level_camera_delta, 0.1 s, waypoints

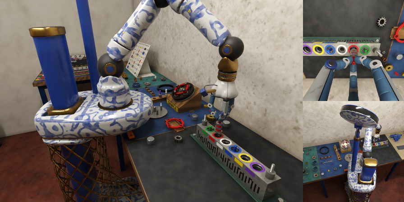R 249 344 595, -1 100 0, 16 0 99, 5, tips 0 -10 146, 9 6 146, -9 5 147. Base. Camera 509, -2 41 91, 100 4 0

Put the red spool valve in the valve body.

R500505500500500499495t500509496i488493492m513491492 B500500500
